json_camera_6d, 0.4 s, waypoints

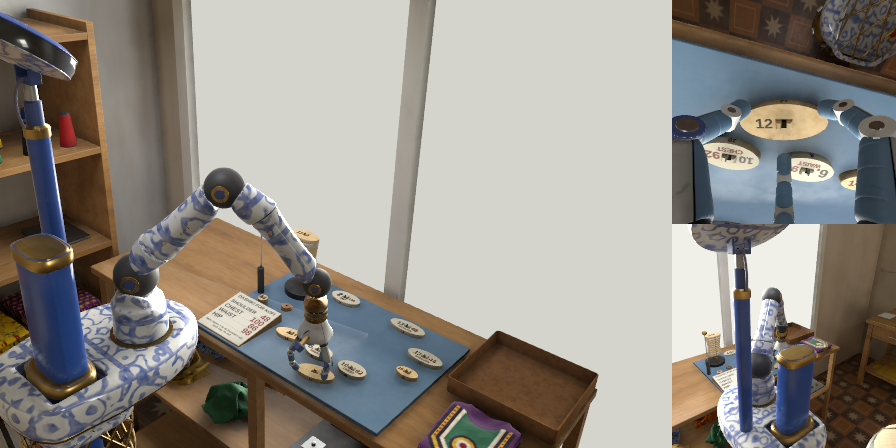R -57 373 1681, -4 90 43, -56 -37 74, 77, tips 0 -47 147, 40 23 147, -40 23 147. Base. Camera 1960, 4 -90 -43
{"arm": {"position": [-0.057, 0.373, 1.681], "rotation": [-0.826, 0.213, -0.522, -0.562, -0.372, 0.738], "gripper": 0.077, "thumb": [0.000, -0.047, 0.147], "index": [0.040, 0.023, 0.147], "middle": [-0.040, 0.023, 0.147]}, "base": [0.000, 0.000, 0.000]}

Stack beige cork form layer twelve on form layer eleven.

{"arm": {"position": [-0.058, 0.394, 1.692], "rotation": [-0.826, 0.211, -0.523, -0.563, -0.363, 0.742], "gripper": 0.079, "thumb": [0.000, -0.048, 0.146], "index": [0.042, 0.024, 0.147], "middle": [-0.041, 0.024, 0.147]}, "base": [0.000, 0.000, 0.000]}
